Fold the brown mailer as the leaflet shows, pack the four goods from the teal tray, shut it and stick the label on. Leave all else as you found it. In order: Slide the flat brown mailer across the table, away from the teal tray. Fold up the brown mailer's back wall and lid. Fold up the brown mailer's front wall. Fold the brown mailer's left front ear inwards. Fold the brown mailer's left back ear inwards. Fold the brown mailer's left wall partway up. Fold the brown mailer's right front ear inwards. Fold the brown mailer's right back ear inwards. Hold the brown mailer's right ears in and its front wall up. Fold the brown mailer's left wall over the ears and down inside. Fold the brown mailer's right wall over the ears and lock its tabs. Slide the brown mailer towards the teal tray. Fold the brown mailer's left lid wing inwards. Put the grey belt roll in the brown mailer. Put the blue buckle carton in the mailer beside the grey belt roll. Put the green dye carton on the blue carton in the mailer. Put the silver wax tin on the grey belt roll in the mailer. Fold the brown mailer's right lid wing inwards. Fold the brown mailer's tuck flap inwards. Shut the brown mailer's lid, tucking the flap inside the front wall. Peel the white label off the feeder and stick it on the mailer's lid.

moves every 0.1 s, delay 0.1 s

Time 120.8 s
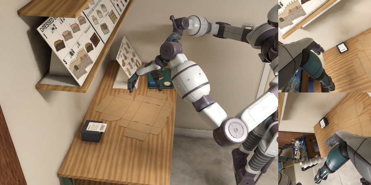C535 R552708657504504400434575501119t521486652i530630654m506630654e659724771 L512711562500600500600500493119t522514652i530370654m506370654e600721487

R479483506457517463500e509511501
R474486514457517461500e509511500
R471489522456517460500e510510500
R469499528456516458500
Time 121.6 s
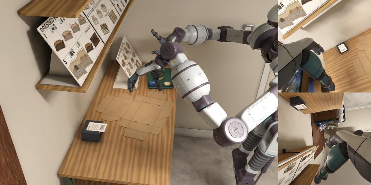C535 R526701677423448462506553415119t521486652i530630654m506630654e666732772 L512711562500600500600500493119t522514652i530370654m506370654e600721487

R475541541456514459500
R479546539457514461500
R485551537457514462500
R490555534458514464500
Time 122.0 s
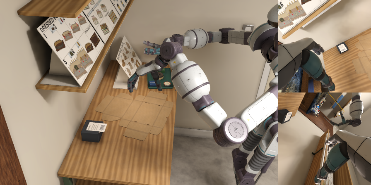C535 R515720695401490501500489401119t521486652i530630654m506630654e670735772 L512711562500600500600500493119t522514652i530370654m506370654e600721487

R495556532460515466500
R499556528462515468500
R503556524464515469500e508504500
R506553521466515472500e507502501
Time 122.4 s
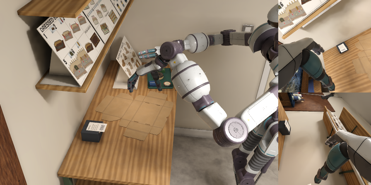C535 R514745708410541511466444424119t521486652i530630654m506630654e674739771 L512711562500600500600500493119t522514652i530370654m506370654e600721487

R509549518469515474500e507503501
R512548514471515476500e507505500
R512543512474514478500
R513537510478513481500
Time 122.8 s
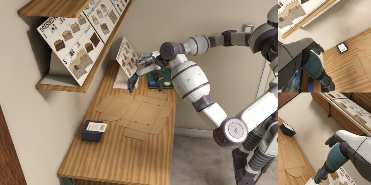C535 R518767714432573501432437463119t521486652i530630654m506630654e677741771 L512711562500600500600500493119t522514652i530370654m506370654e600721487

R513535508481512483500
R513529506483511485500
R510523505486509488500
R509518503489508490500
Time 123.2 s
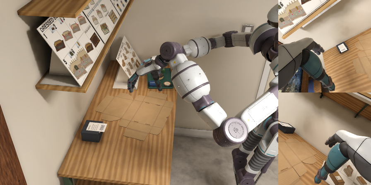C535 R524781717450586488415449491119t521486652i530630654m506630654e679742771 L512711562500600500600500493119t522514652i530370654m506370654e600721487

R507515502492506492500e501499500
R505509501495504495500e500497501
R502504501
R502503500499501499500
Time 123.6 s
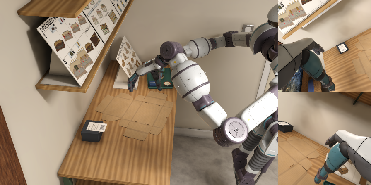C535 R527786717457588482410456503119t521486652i530630654m506630654e680742771 L512710562500600500600500493119t522514652i530370654m506370654e600720487

hold
hold
hold
R500504499501502497500t500501500i500499500m500499500 L496519509500501500500t500499500i500501500m500501500
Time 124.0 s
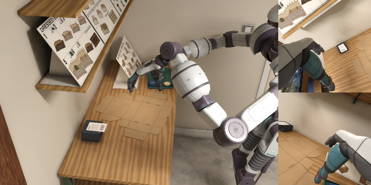C535 R527786717457588482410457504119t521486652i530630654m506630654e680742771 L512711562500600500600500493119t522514652i530370654m506370654e600721487

R500508498501504494500t500504501i500496501m500495500 L491538517499503499500t500496501i500504501m500505500
R499512498501505492500t500507501i500493501m500492500 L487552523499504499500t500493501i500507501m500508500
R498510498502505492500t500508501i500493501m500495500 L486549522500505499500t500492501i500507501m500505500
R499509498502505492500t500506500i500495500m500495500 L488548522500505499500t500494500i500505500m500505500
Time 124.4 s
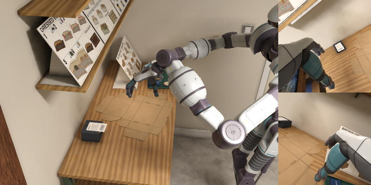C535 R527790717463592485407464508111t522492653i530623655m506624654e678744770 L508725569501600499599499489111t522508653i530377655m506376654e600727490

R501510498502505492500t500504501i500499500m500499500 L489548522500504499500t500496501i500501500m500501500
R501510498502505493500t500514502i500492501m500494500 L490547522500504500500t500486502i500508501m500506500
R500510498502505493500t500501500i500499500m500498500 L489548522500504500500t499500500i500501500m500502500e501519511
R500511499501505492500t500506500i500496500m500498500 L488549522500504500500t500494500i500503500m500502500
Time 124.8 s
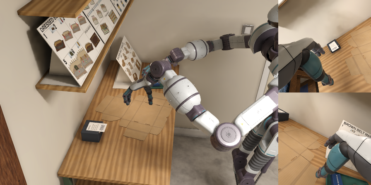C535 R528794716473596489404474514095t522502655i530617655m506620654e673747768 L504745577503600499598497482095t522498655i530383655m506380654e599735496

R500511499501505492500t500493499i500503499 L488548522500504500500t500507499i500497499
R500511498502505492500 L488548522500504500500t500504499
R500511498502505492500 L489549522500504499500
R499509498502505492500 L488548522500504500500
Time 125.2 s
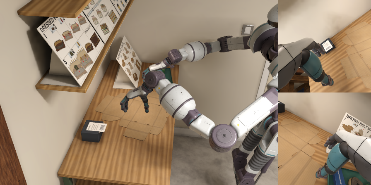C535 R528799716483598492403485520101t522498654i530618655m506619654e669749765 L499764586504600498597496477100t521502654i530381655m506381654e599743502

R500511498502505492500 L488548522500504500500
R500511498502505493500 L488548522500505500500e498515519
R500511498502505493500 L489548522500505500500e498513520
R500511499502506492500 L489548521500504500500e498514521
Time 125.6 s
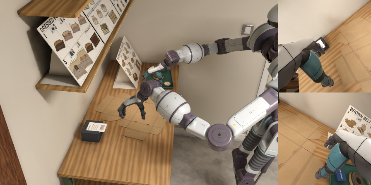C535 R529804715493600495404494527102t522497654i530619655m506619654e663752762 L494784595505600498595494471101t521503653i530381655m506381654e598750510

R500510498501506492500 L489547522500504500500e498515525
R500511498501505492500 L488549522500504500500e497514526
R500510498502504493500 L489545521500504500500
R500506499502503495500 L493529513
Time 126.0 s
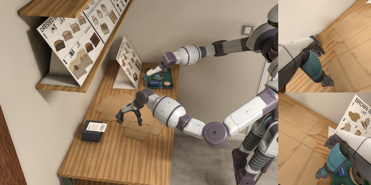C535 R529808715504600496406505534102t522497654i530619655m506619654e658755758 L489803604507600497593493465101t521503653i530381655m506381654e597755520

L497511505
hold
hold
hold
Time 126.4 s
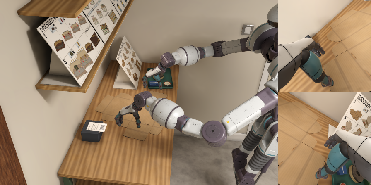C535 R529809715507600498407507536102t522497654i530619655m506619654e655756756 L488808607506600497593493464101t521503653i530381655m506381654e596757525

hold
hold
R499501500 L499500500
L499499500
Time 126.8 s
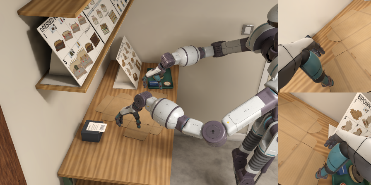C535 R529809715507600498407507536102t522497654i530619655m506619654e655756756 L488809607506600497593493464101t521503653i530381655m506381654e597757525

hold
hold
R500500501
hold
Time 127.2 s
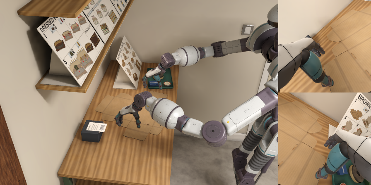C535 R529809715507600498407507536102t522497654i530619655m506619654e655756756 L488808607506600497593493464101t521503653i530381655m506381654e596757525

R500506500 L500506500
R501516499 L501517499
R501525499 L502528499
R501527499 L501530499
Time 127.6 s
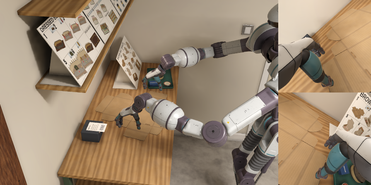C535 R529814715507600498407507536102t522497654i530619655m506619654e656757755 L488813606506600497593493464101t521503653i530381655m506381654e597758525

R500521499 L501523500
R501514499 L501514499
R501508500 L501509499
R501506500 L501506499
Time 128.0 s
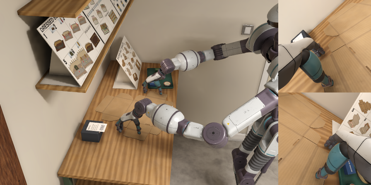C535 R529821714507600498407507536102t522497654i530619655m506619654e656760754 L488821606506600497593493464101t521503653i530381655m506381654e599762527

R501506500 L501506500
hold
hold
hold
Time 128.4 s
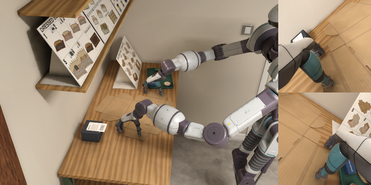C535 R530822714505600498407505536102t522497654i530619655m506620654e657761753 L488822606505600497593494464102t521503653i530381655m506380654e600763527

R502504494e498499501 L505503504
R504502488 L511502507
R508502484499499498500m500498502 L518502507500499498500
R512501486498498498500m501497502 L523501504m501502501
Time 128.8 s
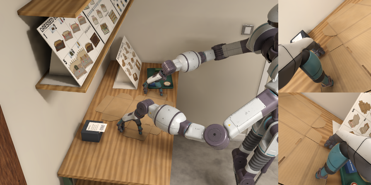C535 R531822712505600499407505536103t522497654i530619655m505622654e657760754 L491822608504600497593495465102t521503653i530381655m505379654e600764526

R518501489498497498500m501496502 L529501500500498498500e512505483
R521502491499497498500m501494501 L533501496500498498500m501503501
R521502492499497498500m501494500 L534501492500497498500m501504501
R519502493499496498500m501494500 L533502491500496498500
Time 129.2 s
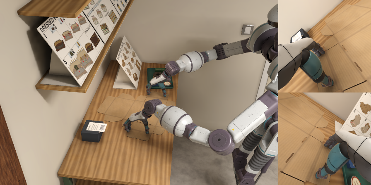C535 R537821708505600499406505533103t522497654i530619654m505621655e661760756 L503822607505600498594495467102t521503653i530380654m506380654e605767519

R518502494499495498500 L532502490499496498500m500503501
R517502493499495498500 L532502490499496498500
R515502491499496498500 L532502487500496498500
R514502488499495499500 L531502484500495498500
